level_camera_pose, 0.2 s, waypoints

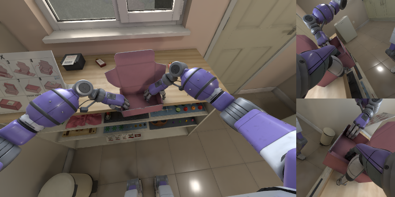R 44 512 366, 3 100 2, -99 3 -15, 82, tips 15 -1 125, 21 94 125, 3 96 126, -12 95 122. L -141 512 289, 14 99 1, -98 14 -11, 3, tips 15 -42 122, 21 -61 124, 4 -60 124, -12 -60 120. Base. Head -6 54. Camera 1392, 0 81 59, 100 0 0
R511628341503600502401503485082t500500500i500500500m500500500r500500500 L465628322514599501402514489003t500500500i500500500m500500500r500500500 B500500500 E500500

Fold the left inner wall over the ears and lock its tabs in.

R512624341507600501402507484074t500503500i500495500m501496500r500497500 L465627323514599501402514489000t502487495i500509497m501504498r500501500
